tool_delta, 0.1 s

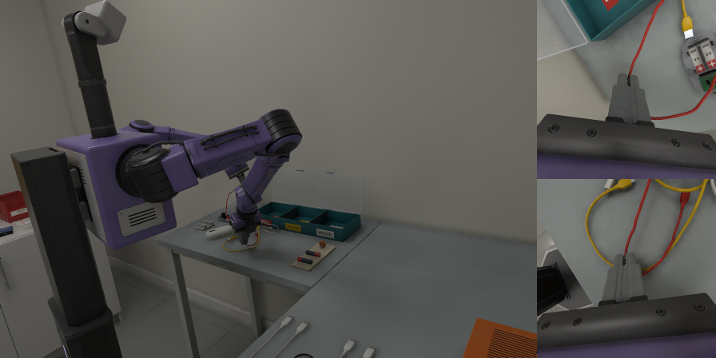R -150 530 1183, -23 89 39, 87 0 50, 2. L -146 453 1542, 34 94 0, -93 34 -14, 2. Base. Camera 573, -3 26 96, 99 12 0

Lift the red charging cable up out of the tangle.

R500500500500500500498 L500500500500500500498 B500500500
